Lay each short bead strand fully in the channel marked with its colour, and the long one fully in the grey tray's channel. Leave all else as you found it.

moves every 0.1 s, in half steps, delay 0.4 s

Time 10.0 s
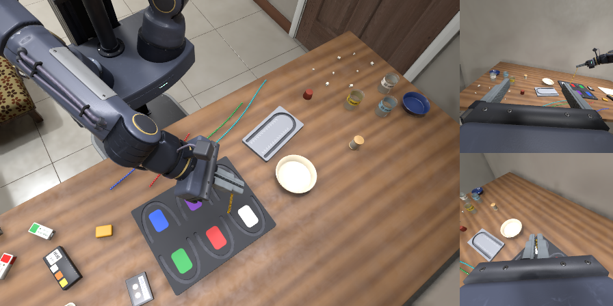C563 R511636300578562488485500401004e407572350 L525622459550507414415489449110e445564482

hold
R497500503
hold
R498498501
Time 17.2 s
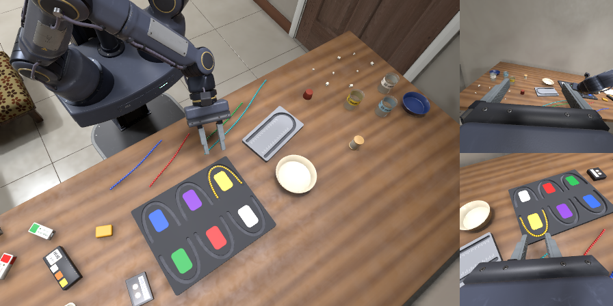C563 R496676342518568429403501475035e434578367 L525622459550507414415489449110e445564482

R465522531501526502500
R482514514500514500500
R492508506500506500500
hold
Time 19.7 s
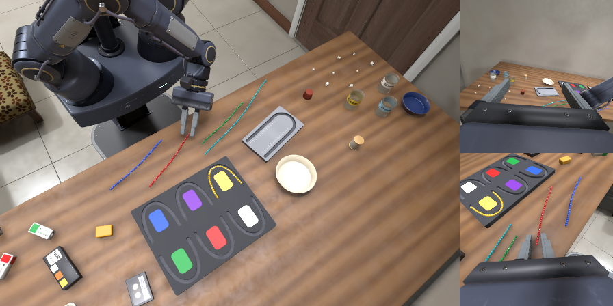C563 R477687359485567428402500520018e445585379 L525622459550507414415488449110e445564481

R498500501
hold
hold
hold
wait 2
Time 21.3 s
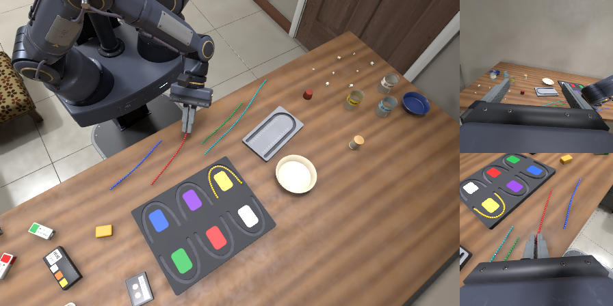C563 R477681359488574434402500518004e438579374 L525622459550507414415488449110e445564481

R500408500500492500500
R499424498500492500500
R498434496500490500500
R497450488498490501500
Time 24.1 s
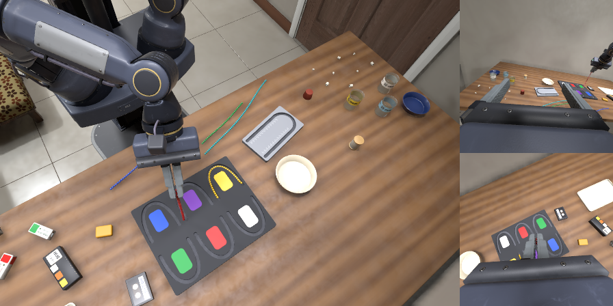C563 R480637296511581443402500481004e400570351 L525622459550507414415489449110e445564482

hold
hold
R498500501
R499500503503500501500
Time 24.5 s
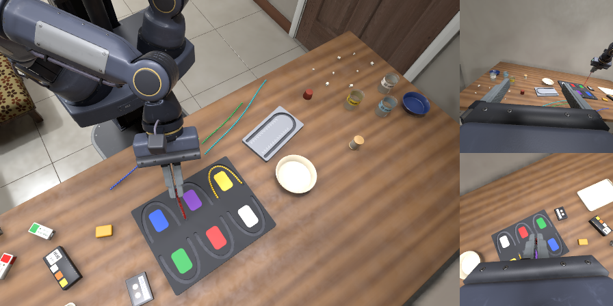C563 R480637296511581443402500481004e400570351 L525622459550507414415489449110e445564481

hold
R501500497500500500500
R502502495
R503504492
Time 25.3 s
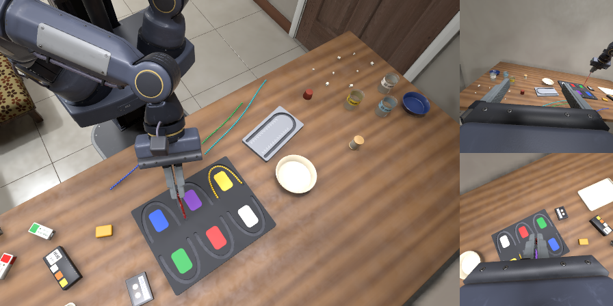C563 R480638296511582443402500481004e401570350 L525622459550507414415489449110e445564482

R514506478
R515504476
R515502476
R515502474
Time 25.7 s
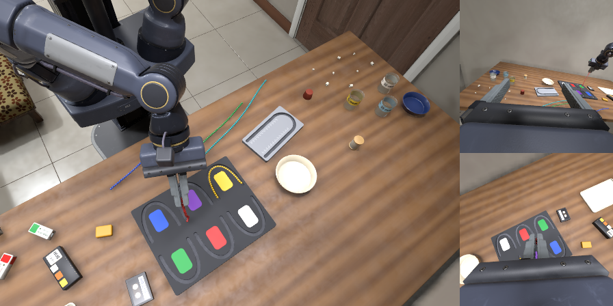C563 R483640292511582443402500481004e404572348 L525622459550507414415489449110e445564481

R517502473
R517502475499498498500
R515502476499496498500
R515504476500494500500
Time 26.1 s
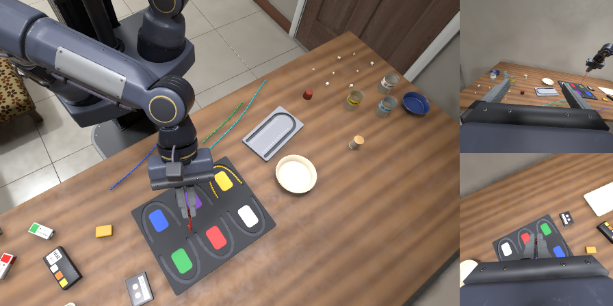C563 R486641287511582444402500481004e408575346 L525622459550507414415489449110e445564482

R517512475500492500500
R520522476500490500500
R523536479499488498500
R527550482499486498500
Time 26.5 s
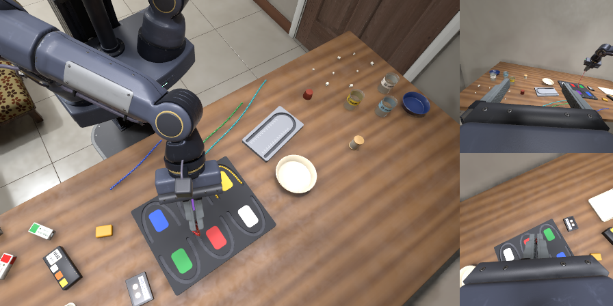C563 R490642281512582444402500479004e412578343 L525622459550507414415489449110e445564481

R530558484497482499500
R536560486497478499500
R536552493497476499500
R538542501497476499500
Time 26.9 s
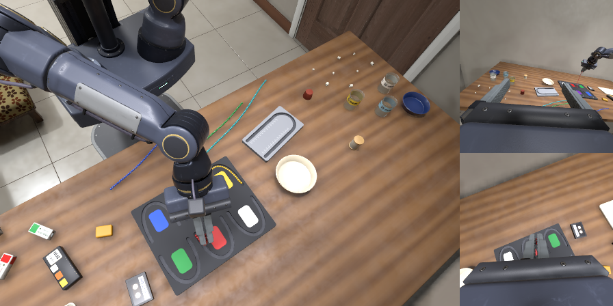C563 R496649276517582445404500471004e415583339 L525622459550507414415489449110e445564481

R534538513497476497500
R531538521496476495500
R524538529496476495500
R515540535496476495500
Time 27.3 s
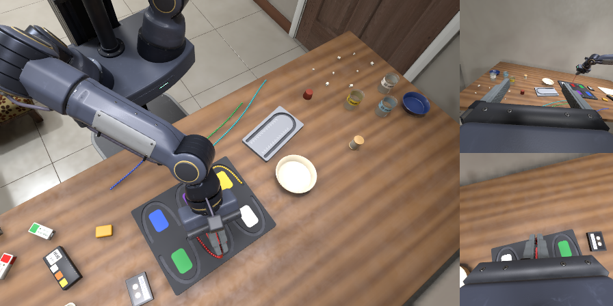C563 R504661273525581447410499456004e419590334 L525622459550507414415489449110e445564481

R504538540494480496500
R496534541496482495500
R491536543497484497500
R487536541497486497500
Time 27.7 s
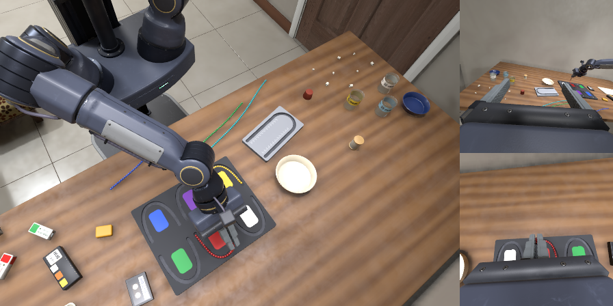C563 R510670278537578450420500440004e421593332 L525622459550507414415489449110e445564482

R486534537499492498500e514486522
R484532533500496500500
R483524527500498500500
R485514520
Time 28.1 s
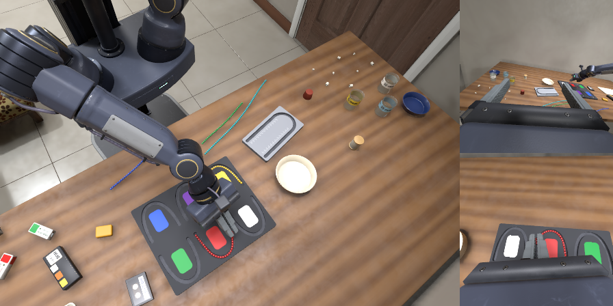C563 R510679287546576453428500430004e420591334 L525622459550507414415489449110e445564482

R490506513
R494504507
hold
hold
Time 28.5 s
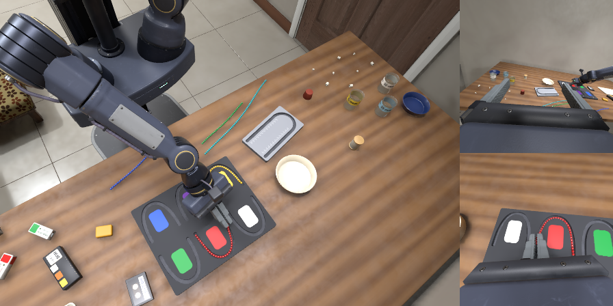C563 R506685293548575454431500428004e424588338 L525622459550507414415489449110e445564482

hold
R498498501500500500514
hold
hold
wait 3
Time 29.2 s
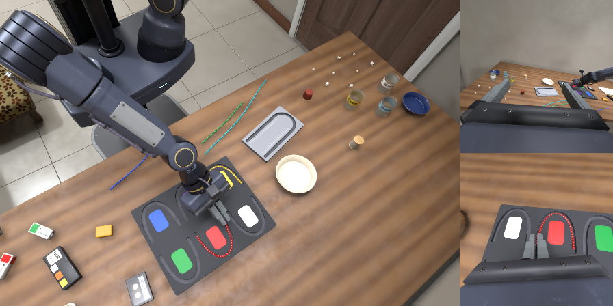C563 R506686295547575455431500428004e424588339 L525622459550507414415489449110e445564482

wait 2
R499494503499496498500
R498488505499492498503
R494478511499484498500
R493468523499474498506
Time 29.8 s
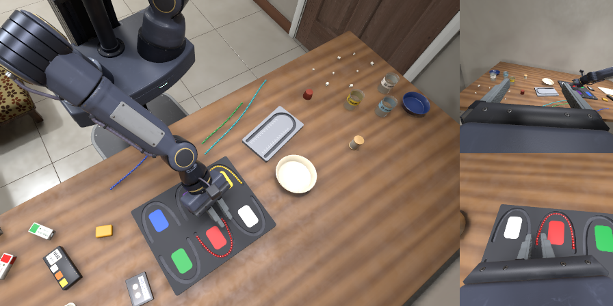C563 R506686295547575455431500428018e424588339 L525622459550507414415489449110e445564482

R488464542497460499500
R485468559498452496503
R482476569500448496500
R482486573500446496504
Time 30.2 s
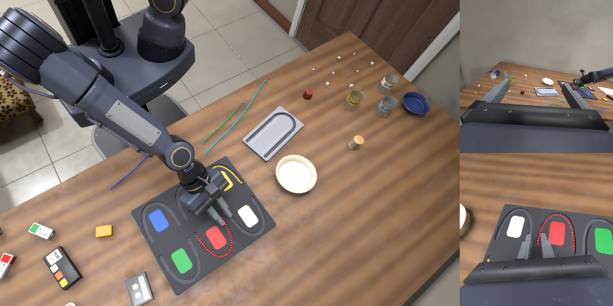C563 R506684296551575458436500423018e421586339 L525622459550507414415489449110e445564482

R481492576499444494500
R480496579499446494504
R480500579500446496500
R481504576500446496500
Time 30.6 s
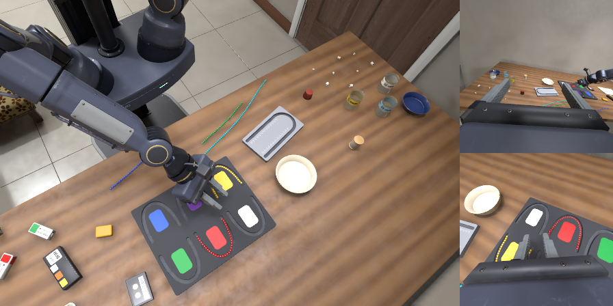C563 R503677308564573476465500406027e407584334 L525622459550507414415489449110e445564482

R479508577502444495500
R480512572504446494500
R480516568504448494500
R484518557503456497500
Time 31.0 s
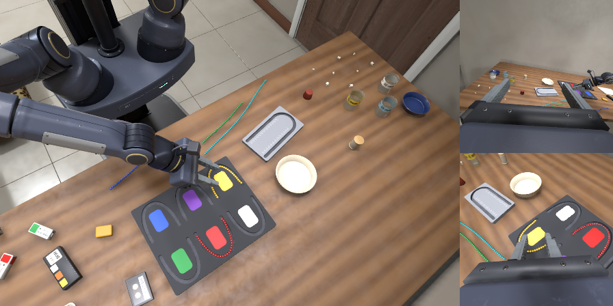C563 R499676324571571503505500400035e388598318 L525622459550507414415489449110e445564482

R489518544502466499500
R493516529502478499500
R494510516502488499500
R496504506500494500500
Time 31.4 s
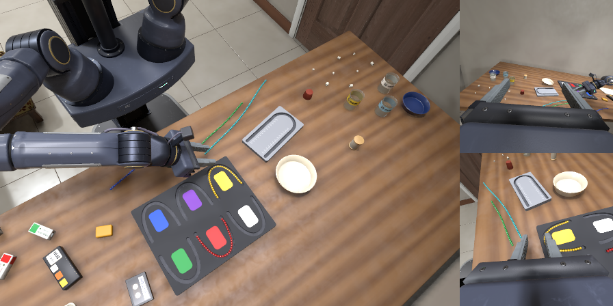C563 R494679339566568532543500410035e380621308 L525622459550507414415489449110e445564482

R499502503
hold
hold
hold
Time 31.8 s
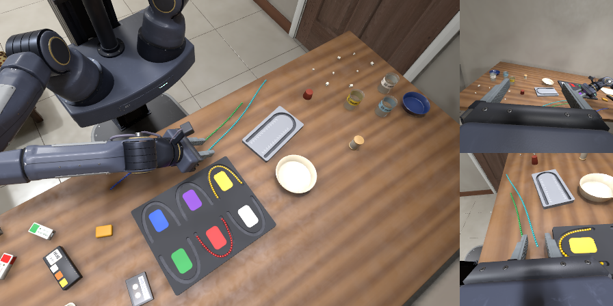C563 R493682346560567544559500419035e381631306 L525622459550507414415489449110e445564482

R498502501500500500483
R498506501
R499514503
R499520503
R499522503
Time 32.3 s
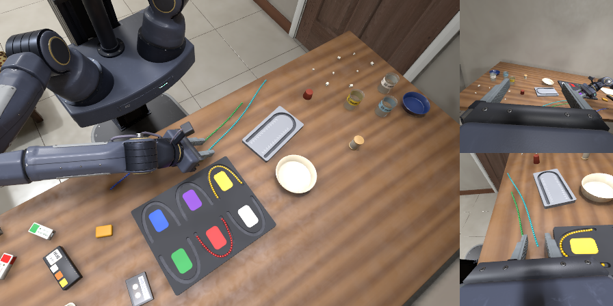C563 R493682346559567545560500420035e382632306 L525622459550507414415489449110e445564482

R498520501
R498512501
R500506500
hold
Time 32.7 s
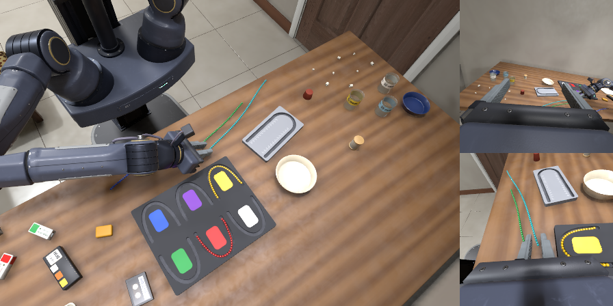C563 R493686347559567545560500420018e382634306 L525622459550507414415489449110e445564482

hold
R498498501500500500482
hold
hold
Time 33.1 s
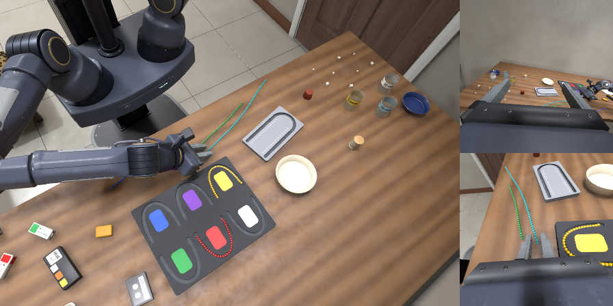C563 R493689347559567545560500420018e382636306 L525622459550507414415489449110e445564482

R499500503
hold
hold
hold
hold
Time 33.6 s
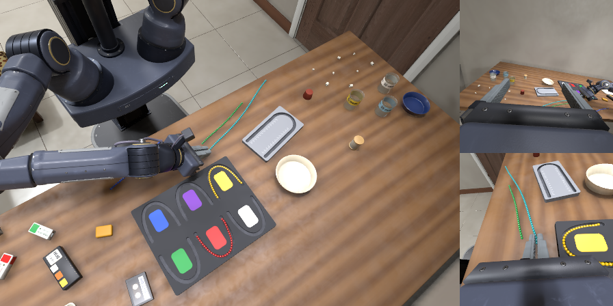C563 R492689347559567545560500420004e382636306 L525622459550507414415489449110e445564482

R500490500
R501478502497502503500
R501458502493504510500
R499440503489506516500
R499420503487506519500
R500406500487508519500
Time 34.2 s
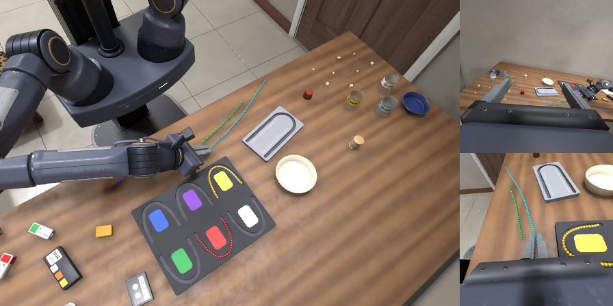C563 R492688347559567545560500420004e382635306 L525622459550507414415489449110e445564482

R500390500490510513500
R499382503496512506500
R498372501499514503500
R498372501500516500500
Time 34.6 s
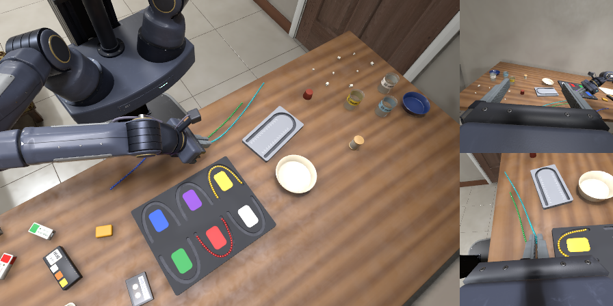C563 R493673347552577536556501417004e386619309 L525622459550507414415489449110e445564482

R501370502500516500500
R501374502500518500500
R499382503500520500500
R498392501500520500500
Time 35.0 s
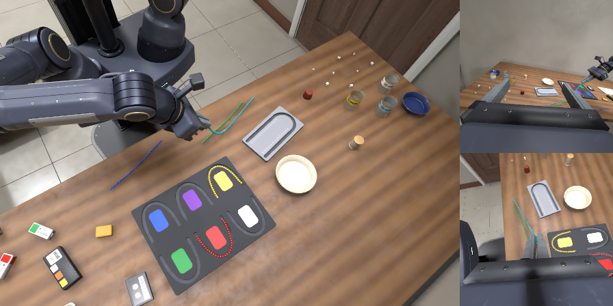C563 R493647347552581528548500412004e385601316 L525622459550507414415489449110e445564482

R500406500499522498500
R504420500499522498500
R509438500500524500500
R515456500500524500500
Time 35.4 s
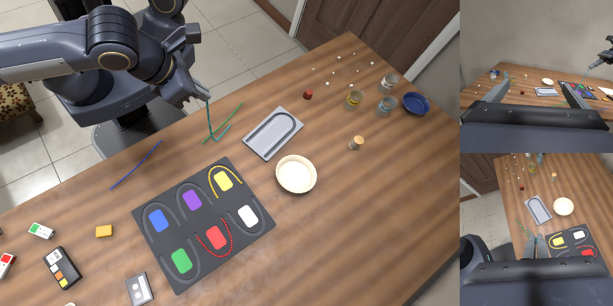C563 R493620347555581521535500406004e384589325 L525622459550507414415489449110e445564482

R526470499500524500500
R538480501500524500500
R548488501499524498500
R557490501499524498500
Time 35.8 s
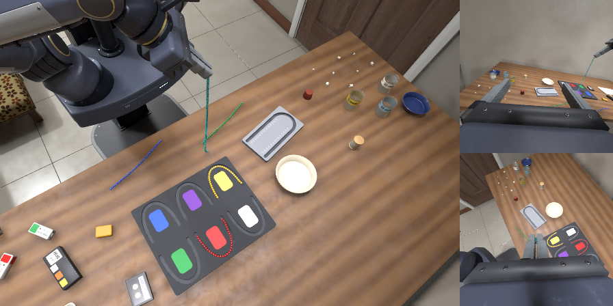C563 R494604347558581511518500402004e385581333 L525622459550507414415489449110e445564482

R568492501500524500500
R574496500500524500500
R577498501497524499500
R577500501497524499500
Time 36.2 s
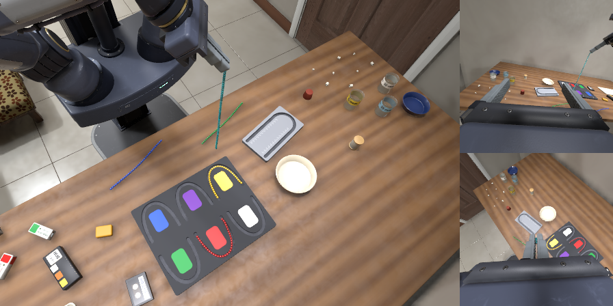C563 R503600347559581500499501400004e394578337 L525622459550507414415489449110e445564482

R572500501499522498500
R563500499499522498500
R549502496499520498500
R537504495499520498500
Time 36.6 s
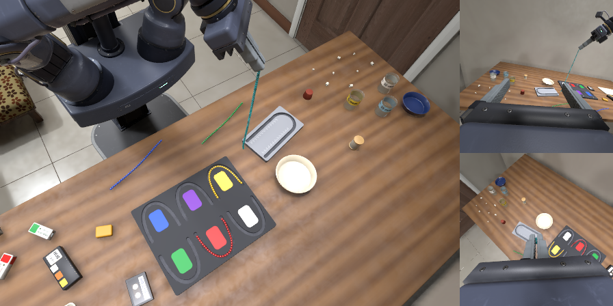C563 R520600347558581489482500402004e411579341 L525622459550507414415489449110e445564481

R525504493499518498500
R514506492500516500500
R503506492500514500500
R494504492499512498500
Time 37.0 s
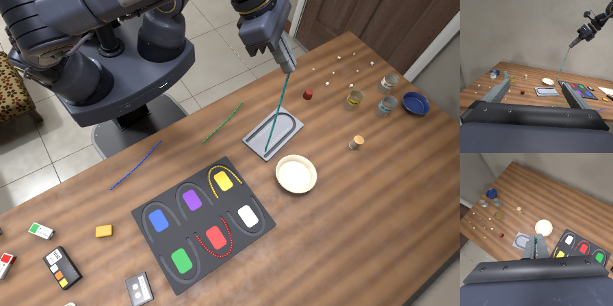C563 R533601346555581480466500406004e427582349 L525622459550507414415488449110e445564481

R490500491499512498500
R490500491500510500500
R490498493500508500500
R491498495500506500500
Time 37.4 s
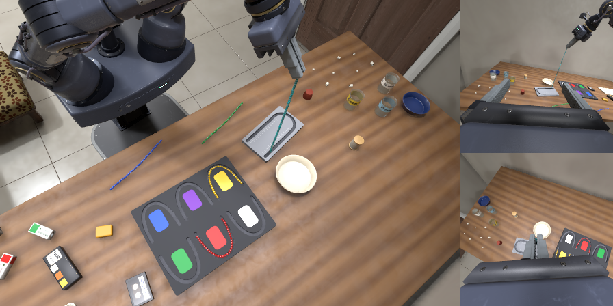C563 R536602345553581474455500411004e433584353 L525622459550507414415488449110e445564482

R492498497500504500500
R494498496
hold
hold
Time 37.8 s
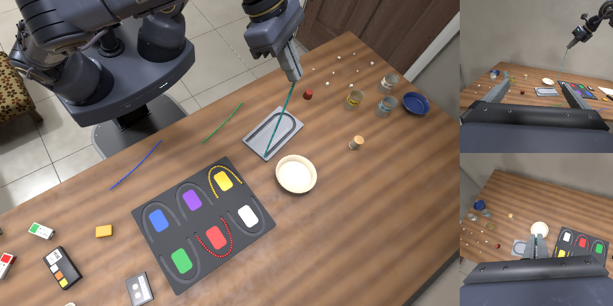C563 R535602343551581470449500414004e432583353 L525622459550507414415488449110e445564482

R496498502
hold
hold
hold
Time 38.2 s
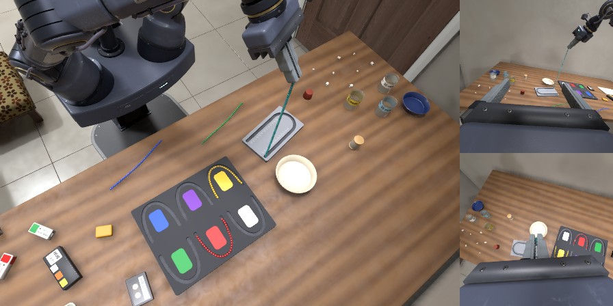C563 R534602342551581469448500415004e432583353 L525622459550507414415488449110e445564482

R496498502
hold
R499498503
R502498505
R503498507
R506500508
R507500512
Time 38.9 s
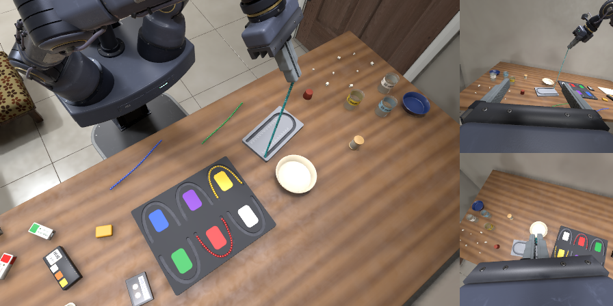C563 R534602343551581469448500415004e432583353 L525622459550507414415488449110e445564482

R510502513
R511504515
R515508520
R519510522500498500500
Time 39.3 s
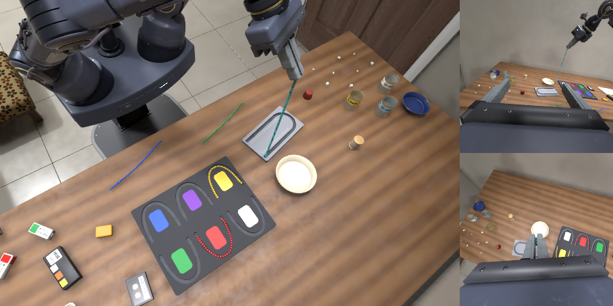C563 R536603344551581469448500415004e433583354 L525622459550507414415489449110e445564482

R522514525500494500500
R523518527500492500500
R524524531499490498500
R527532532499488498500
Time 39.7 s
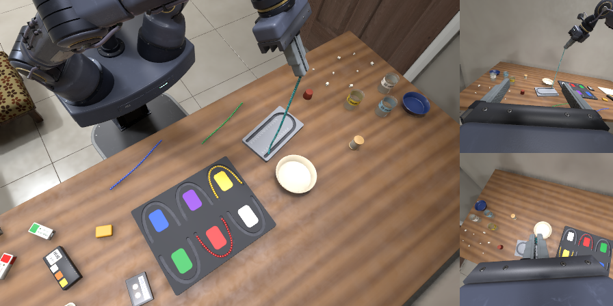C563 R540604348551581469448500415004e437585357 L525622459550507414415489449110e445564482

R529546535500482500500
R531558536500476500500
R533568540500472500500
R530574544502470499500
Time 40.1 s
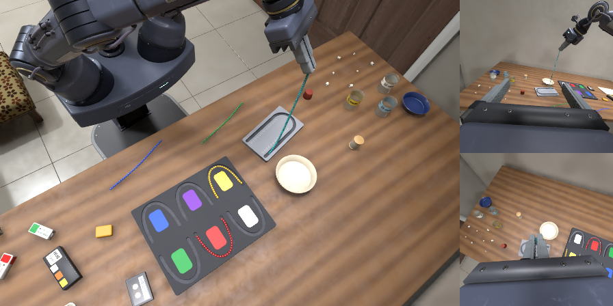C563 R546610355553581473455500411004e442588360 L525622459550507414415488449110e445564482

R525574546502466499500
R519570548499464498500
R508564549499464498500
R497560547502464499500
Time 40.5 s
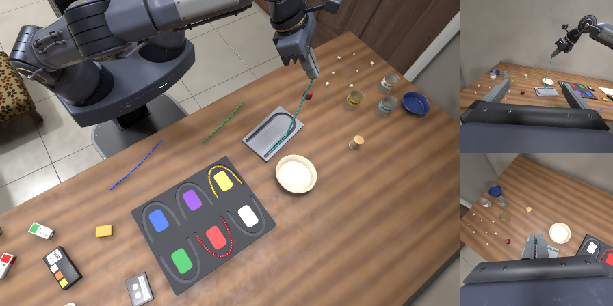C563 R553623363556581483471500404004e445593358 L525622459550507414415488449110e445564482

R483556540502462499500
R469556533500462500500
R458556523500462500500
R451556508502464499500
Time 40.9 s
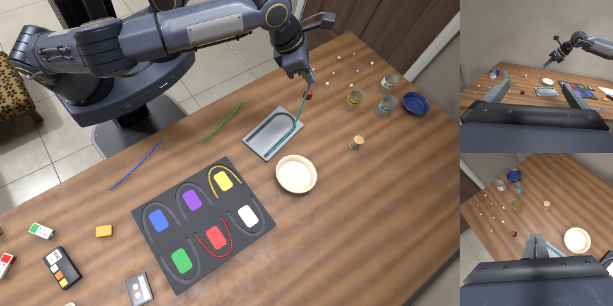C563 R557639374559580498497500400004e447599353 L525622459550507414415488449110e445564482

R448558492502464499500
R447556480501466497500
R451556469503470497500
R454556461504474494500
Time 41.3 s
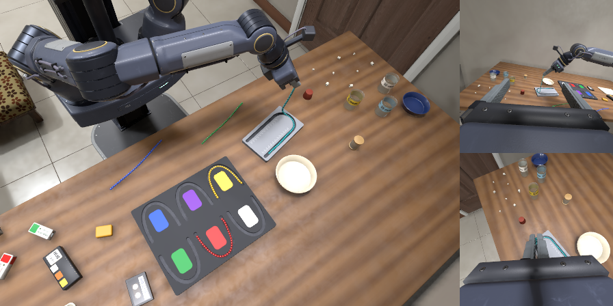C563 R550652380558580515526500403004e444604344 L525622459550507414415488449110e445564482

R455558458506476493500
R456558460506478493500
R462552462504484494500
R465548465503490497500
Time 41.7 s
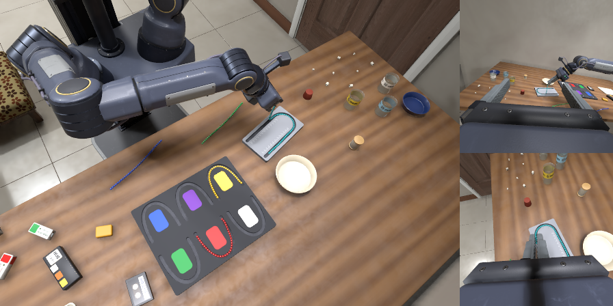C563 R540664374554579530548500412004e436613330 L525622459550507414415488449110e445564482

R469546470501494497500
R473542473
R478530479500498500500
R485518485
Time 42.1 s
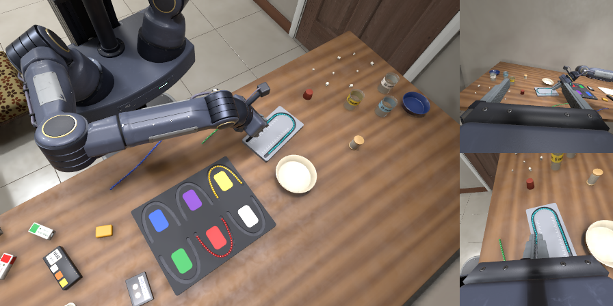C563 R531677366553575540560500420004e427626318 L525622459550507414415489449110e445564482

R489508490
R491502495
R495500498
hold
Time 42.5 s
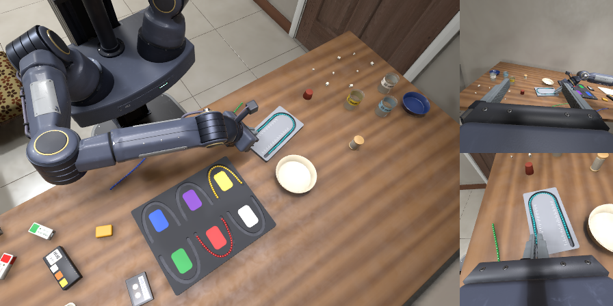C563 R526685360553574542562500422004e421633314 L525622459550507414415489449110e445564482

hold
R498492501
R497486499
R497486499
R499492498
